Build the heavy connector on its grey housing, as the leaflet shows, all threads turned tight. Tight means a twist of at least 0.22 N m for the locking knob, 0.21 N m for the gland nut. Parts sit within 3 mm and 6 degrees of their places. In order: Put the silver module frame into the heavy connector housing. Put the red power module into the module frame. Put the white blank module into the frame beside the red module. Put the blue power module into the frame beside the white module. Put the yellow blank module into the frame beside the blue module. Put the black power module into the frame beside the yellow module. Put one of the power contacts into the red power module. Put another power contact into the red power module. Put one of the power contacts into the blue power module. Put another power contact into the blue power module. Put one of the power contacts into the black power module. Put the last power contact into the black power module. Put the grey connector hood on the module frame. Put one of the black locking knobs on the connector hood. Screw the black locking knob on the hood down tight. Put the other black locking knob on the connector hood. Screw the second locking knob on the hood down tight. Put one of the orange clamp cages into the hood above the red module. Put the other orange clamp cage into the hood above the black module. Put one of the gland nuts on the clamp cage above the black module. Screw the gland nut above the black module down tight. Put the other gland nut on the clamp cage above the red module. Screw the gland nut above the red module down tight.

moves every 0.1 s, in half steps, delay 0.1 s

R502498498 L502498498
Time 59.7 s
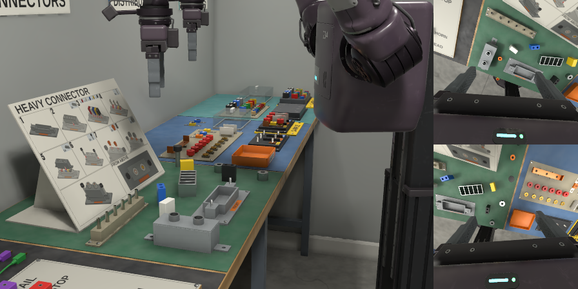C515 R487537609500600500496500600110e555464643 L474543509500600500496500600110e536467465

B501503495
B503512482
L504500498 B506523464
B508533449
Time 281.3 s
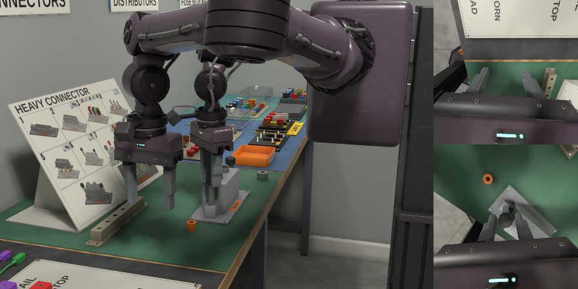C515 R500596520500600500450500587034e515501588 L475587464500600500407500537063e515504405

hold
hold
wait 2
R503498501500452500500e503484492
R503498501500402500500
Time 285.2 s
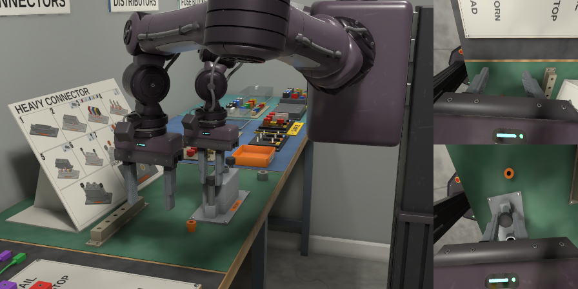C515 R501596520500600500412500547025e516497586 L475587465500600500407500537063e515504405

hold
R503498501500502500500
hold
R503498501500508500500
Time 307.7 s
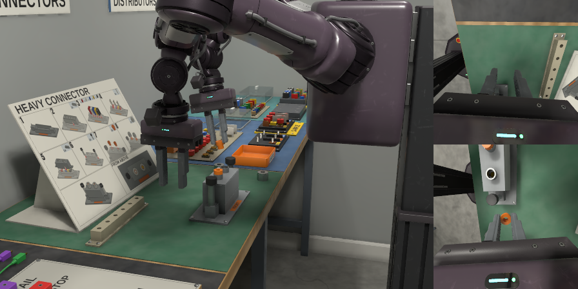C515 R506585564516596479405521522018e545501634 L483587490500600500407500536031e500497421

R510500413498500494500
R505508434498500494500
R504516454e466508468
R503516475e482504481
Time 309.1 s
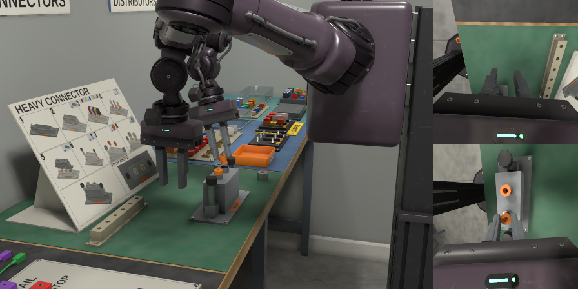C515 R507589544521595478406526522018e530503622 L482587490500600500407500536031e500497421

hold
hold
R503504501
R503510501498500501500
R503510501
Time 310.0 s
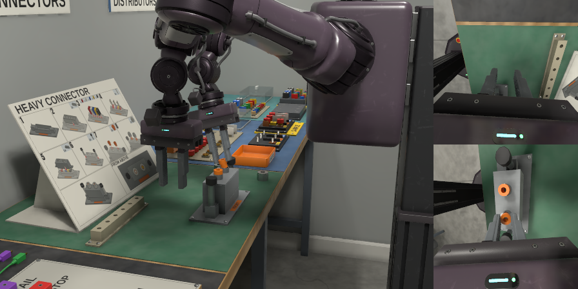C515 R507591544521595477406526522018e530504622 L482587490500600500407500536031e500497421

R502502499502500512500
R503502501503500520500
R503502501505500524500
R504504500506500526500
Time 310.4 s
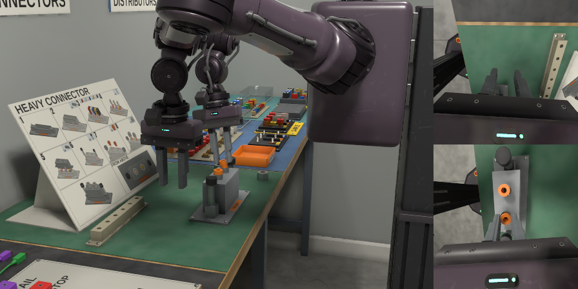C515 R507592544508598480403512522018e532503623 L483587490500600500407500536031e500497421

R504504500505500524500
R504500500504500516500
hold
hold
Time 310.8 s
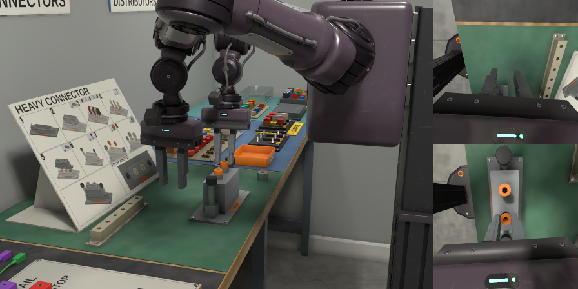C515 R508592544496598483403500522018e532503624 L482587490500600500407500536031e500497421

hold
R503502501
R503504501
R503504501
R503504501
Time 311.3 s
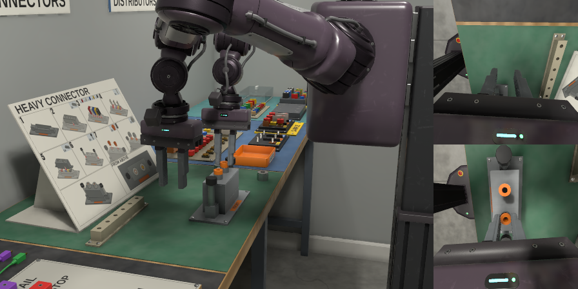C515 R508593544496598483403500522018e532503624 L482587490500600500407500536031e500497421

hold
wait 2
R502500499500500500513
hold
hold
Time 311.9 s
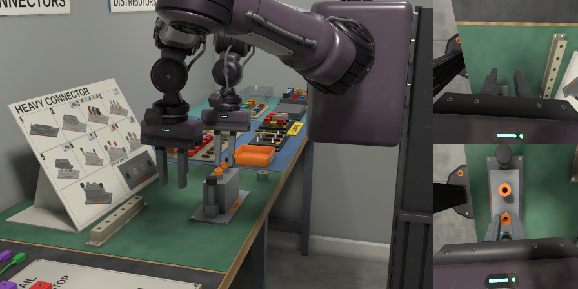C515 R508593544496598483403500522018e532503623 L482587490500600500407500536031e500497421

hold
hold
hold
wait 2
R503482501
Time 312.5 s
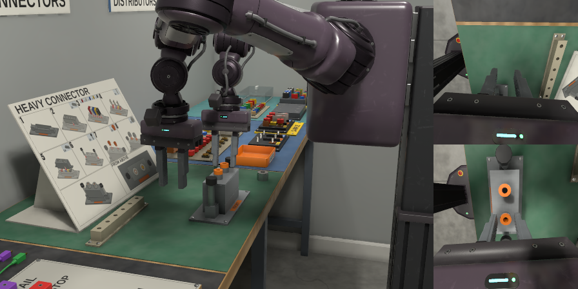C515 R508594544496598483403500522031e532503623 L482587490500600500407500536031e500497421

R504466505500496500517
R504464522502476499500e521474511
R503472542504452500500e528474517
R500490562504430500500e529484521
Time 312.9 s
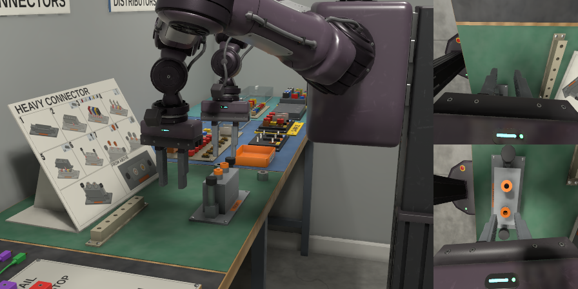C515 R508587547498599483400500509031e534500625 L482587490500600500407500536031e500497421

R501508575506416500500e527488520
R498516580507408502500e523488515
R498522580506406504500e522490513
R498524580506406504500e520492514
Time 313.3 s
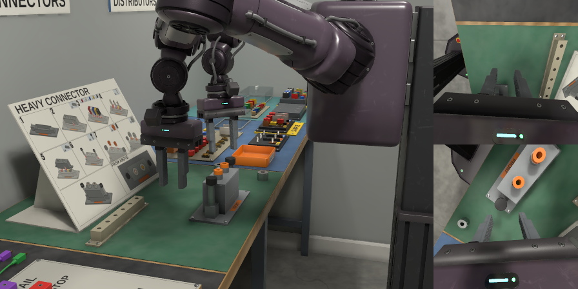C515 R507589563506599489415500448048e541497629 L482587490500600500407500536031e500497421

R500526579505406507500e520494512
R498528580503406507500e523496515
R497532581503406507500e523500515
R496532579503406507500e524510519
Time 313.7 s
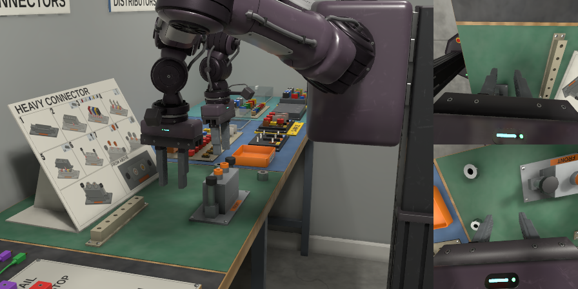C515 R506596581507600497470499405048e546495633 L483587490500600500407500536031e500497421

R495530577501408508500e532524528
R496528568500418506500e534536532
R499526558500428504500e530536527
R497520544500442504500
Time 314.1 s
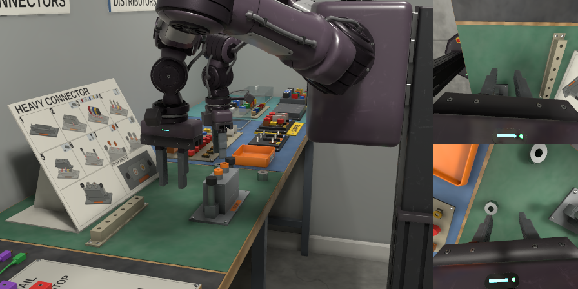C515 R505603597502600500534500406048e554500639 L483587490500600500407500536031e500497421

R500516532500458504500e518516513
R499508520499472503500e512520510
R500504511498484501500e507518508
Re501510504
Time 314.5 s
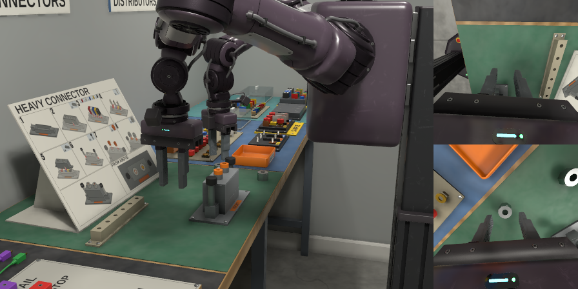C515 R504606604500600500559500420048e559505643 L483587490500600500407500536031e500497421

R503500501
hold
R502498499
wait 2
R501498497
hold
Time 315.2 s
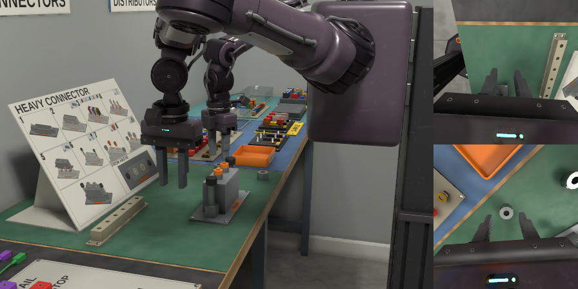C515 R504606604500600500560500420048e559506643 L483587490500600500407500536031e500497421

R501498497
hold
hold
hold
R504514499
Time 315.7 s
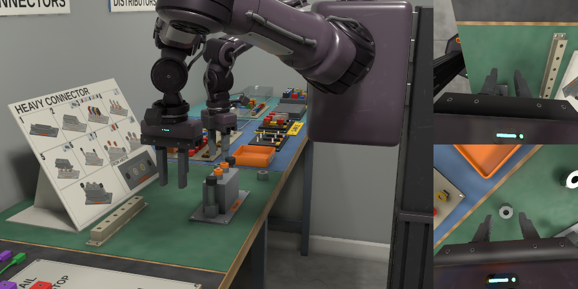C515 R504606604500600500560500420048e559506643 L483587490500600500407500536031e500497421

R504528500
R504534500
R502534499
R502522499e494522502
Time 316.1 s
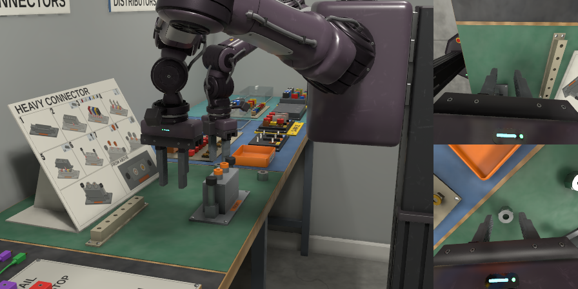C515 R505611604500600500560499420048e558508643 L483587490500600500407500536031e500497421

R504510499e499520503
Re498510501
hold
hold
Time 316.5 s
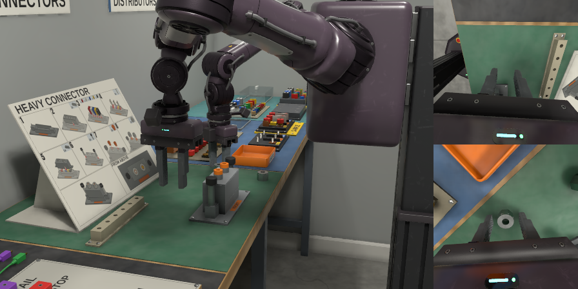C515 R505615604500600500560500420048e557511643 L483586490500600500407500536031e500497421

R500500500500500500460
R500498500500500500460
R502498499500500500460
R504498499501500502460
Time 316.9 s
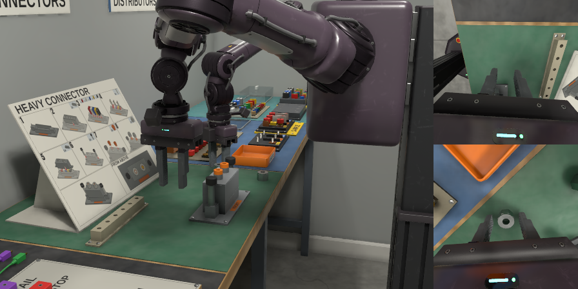C515 R504615604500600500560499420039e557511643 L482587490500600500407500536031e500497421

R504498499501500502468
hold
hold
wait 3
R503486490499492498500
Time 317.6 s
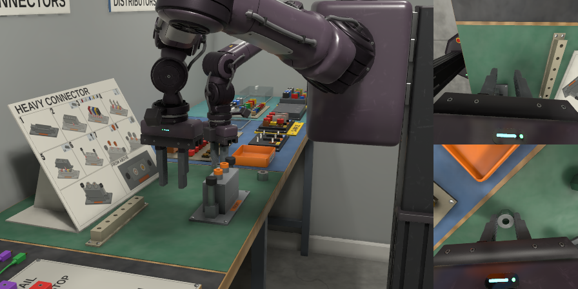C515 R505614604500600500560500420030e558511644 L482587490500600500407500536031e500497421

R502472478499478498500
R503460458499458498500
R505452440499440498500
R507442422499424496500
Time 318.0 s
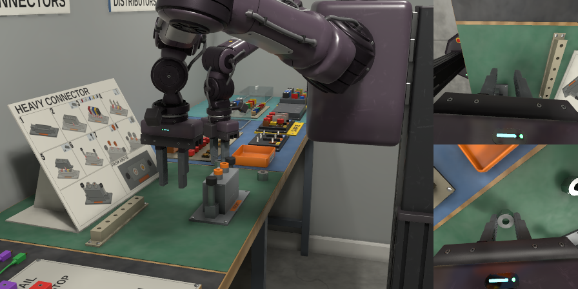C515 R505608597501600499577499437030e554507641 L483587490500600500407500536031e500497421

R507434412498410494500e448456460
R507434407498404494500e444448449
R507436407500404494500e443446440
R507440407500404494500e446436426
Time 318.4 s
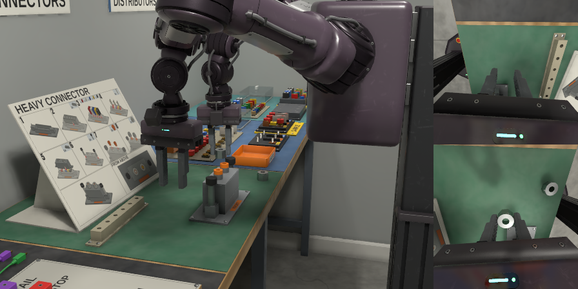C515 R506594578505600501600495500030e543496631 L482587490500600500407500536031e500497421

R507444407500404494500e453428415
R508452409502404495500e457438409
R507464412503406497500e459456411
R504480421503414497500e464472417
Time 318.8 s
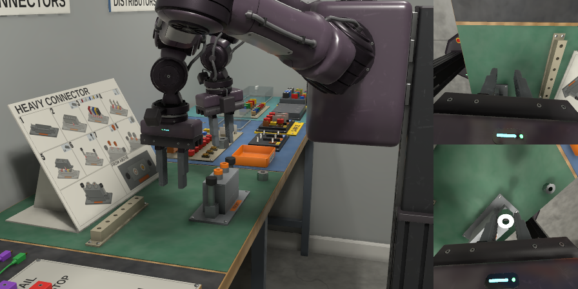C515 R507583558507600507573490568030e533483611 L482587490500600500407500536031e500497421

R505498434503428497500e468484429
R504518455501450497500e473498446
R503530475500470500500
R503528490498486501500
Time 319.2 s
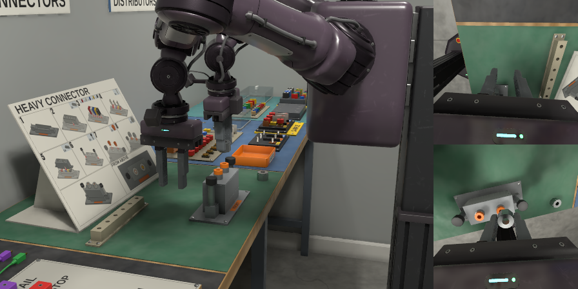C515 R508583545505599512536487593030e528481600 L482587489500600500407500536031e500497421

R501518497
R501506502500500500500
hold
hold
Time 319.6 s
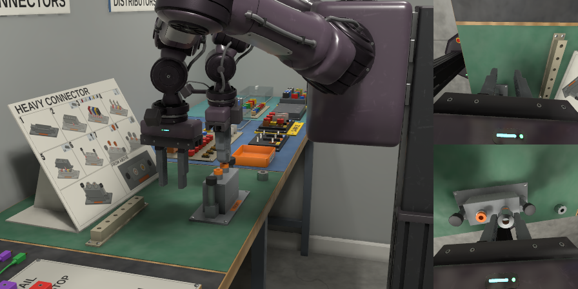C515 R508588544504599512529488595030e526482598 L482587490500600500407500536031e500497421

hold
hold
R503500503
R504500505
hold
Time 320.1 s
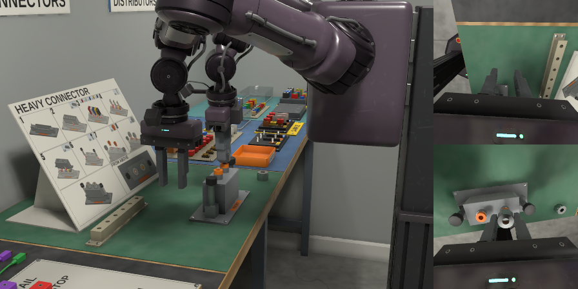C515 R508588544504599512530488595030e526482598 L482587490500600500407500536031e500497421

hold
hold
R504504500
R504508500
R503510501
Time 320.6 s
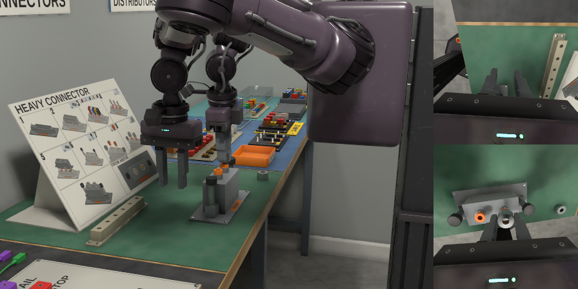C515 R508589544504599512530488595030e526483598 L482587490500600500407500536031e500497421

R503510501
R503510501
R502510499
R502506499
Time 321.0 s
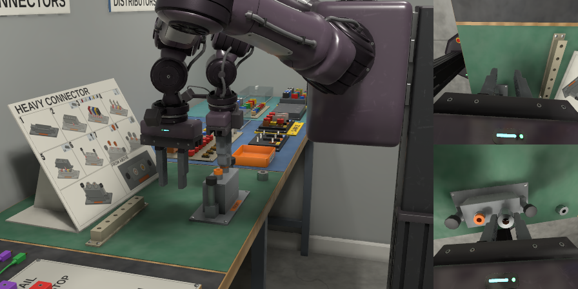C515 R508591544504599512530488595030e525484598 L482587490500600500407500536031e500497421

R503504501
R503502503
R504500505
R504500505494500502500
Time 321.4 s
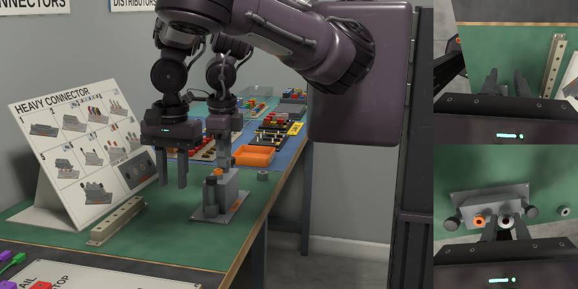C515 R508592544504599512530488595030e524485598 L482587490500600500407500536031e500497421

R505502502489500504500
R505502502487500505500
R503502501485500506500
hold
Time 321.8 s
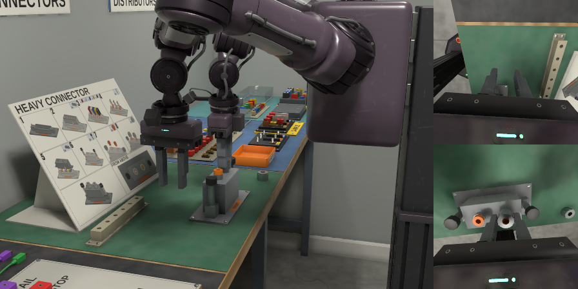C515 R508593544501600505530495595030e526486603 L482587490500600500407500536031e500497421

hold
R503498501500500500500
hold
hold
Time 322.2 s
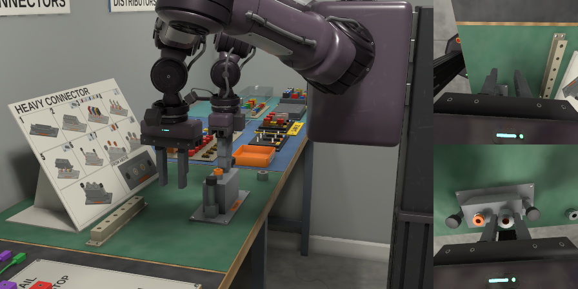C515 R508593544500600501530499595030e527487606 L482587489500600500407500536031e500497421

R503502501
R503504501500508500500
R503502501500548500500
R503502501500592500500
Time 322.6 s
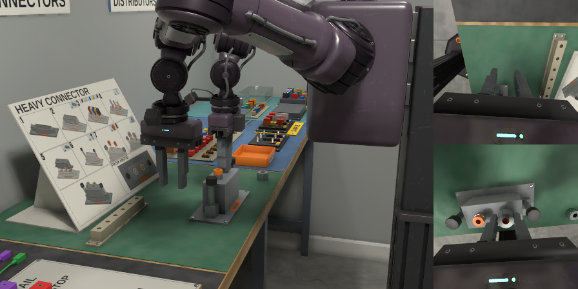C515 R508593544500600501532499595030e527487606 L482587490500600500407500536031e500497421

R503502501498612501500
R503502501498618501500
R503502501500618500500e493524509
R503502501500618500500
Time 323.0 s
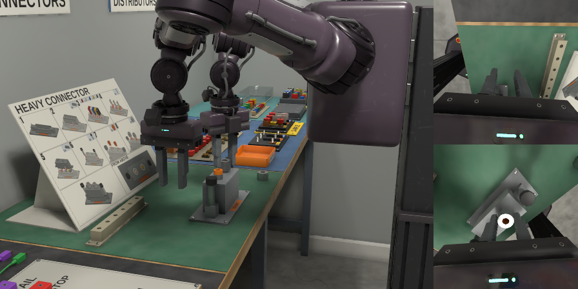C515 R508593544500600500589500545030e526492609 L482587490500600500407500536031e500497421

R503502501500616500500
R503502501500616500500e495522510
R503502501500618500500e500498500
R503502501500618500500
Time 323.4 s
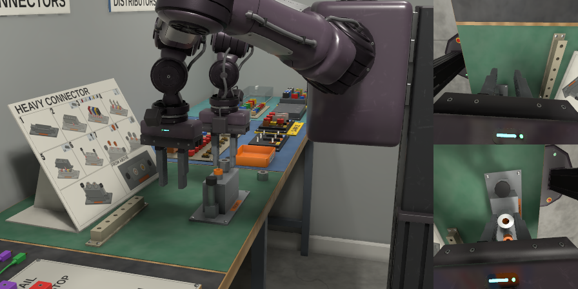C515 R508593544500600500592500460030e525497611 L482587490500600500407500536031e500497421

R503502501500618500500e499506503
R503502501500616500500e502494499
R503502503500616500500
R503502503500616500500e499508503
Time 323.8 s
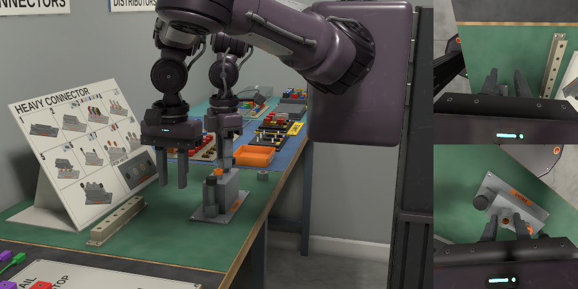C515 R508593544500600500516500401030e525497611 L483587490500600500407500536031e500497421

R503502503500616500500e500494496
R503502501501616502500
R504502500500618500500e497504499
R504502500500618500500e500496500
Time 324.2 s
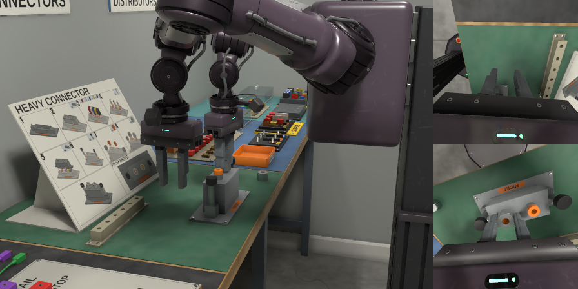C515 R508593545500600500443500418030e525497611 L483587490500600500407500536031e500497421

R504502500500616500500
R504502500500616500500e499500498
R504502500500616500500e500492496
R504502500500616500500
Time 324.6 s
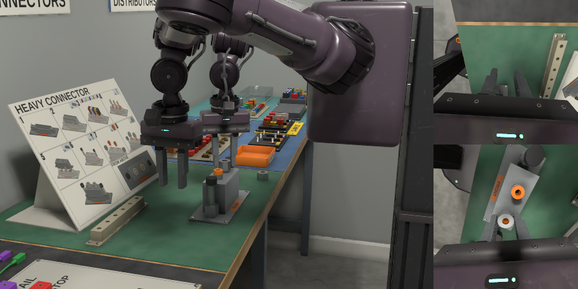C515 R508593545500600500400500492029e525496611 L482587490500600500407500536031e500497421

R504502500500616500500e499504503
R504502500498616501500e502496499
R504502500500616500500
R504502500500608500510e494522507
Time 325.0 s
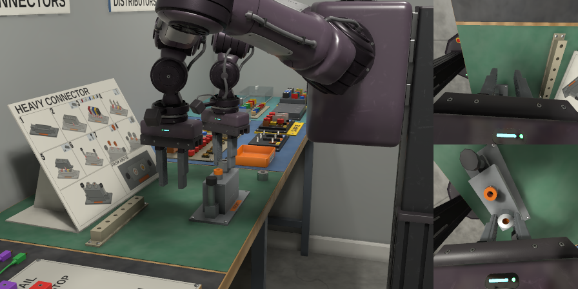C515 R508594545500600500431500572029e525496610 L482587490500600500407500536031e500497421

R503502501500566500508
R503502501500522500500
hold
hold
